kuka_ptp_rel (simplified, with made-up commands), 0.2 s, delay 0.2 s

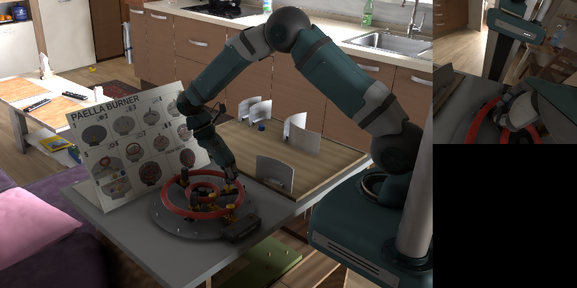R joints -12 47 90 76 -145, 488 57 103, 5 -34 -94, -95 27 -15, 13, tips 15 31 124, 24 58 126, 7 61 125. Torso joints 654. Base. Camera -238 819 751, 63 -62 -46, -70 -72 1

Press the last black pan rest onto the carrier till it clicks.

PTP_REL {A1 0.03, A2 0.06, A3 -0.18, A4 0.13, A5 -0.03}
GRIP(0.1)
SET_thumb({thumb_x 0.3, thumb_y 0.9, thumb_z -0.5})
SET_index({index_x -0.6, index_y -1.0, index_z -0.5})
